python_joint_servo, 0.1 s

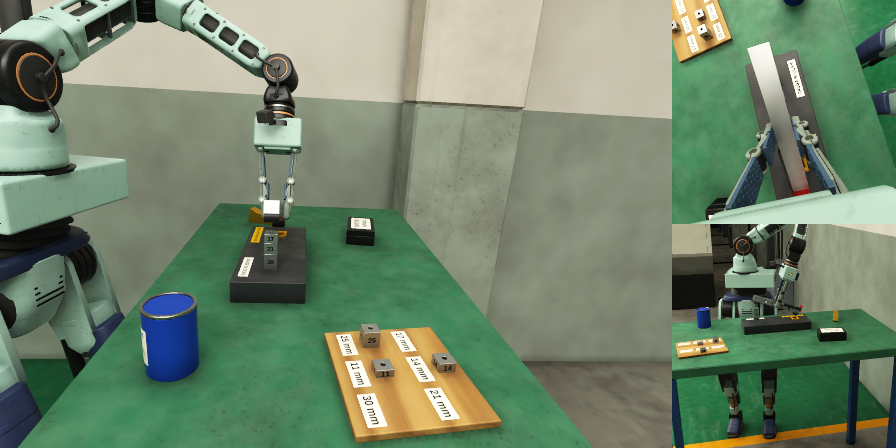R joints -90 56 -69 111 40 56 80, 406 199 126, 9 -33 -94, -97 -24 -1, 28. Torso joints 427. Base. Camera 661 -578 343, -16 94 -29, 98 18 6
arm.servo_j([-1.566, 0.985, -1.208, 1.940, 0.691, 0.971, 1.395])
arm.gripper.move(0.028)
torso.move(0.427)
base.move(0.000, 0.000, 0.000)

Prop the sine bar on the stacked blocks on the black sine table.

arm.servo_j([-1.561, 0.995, -1.194, 1.938, 0.698, 0.963, 1.397])
arm.gripper.move(0.020)
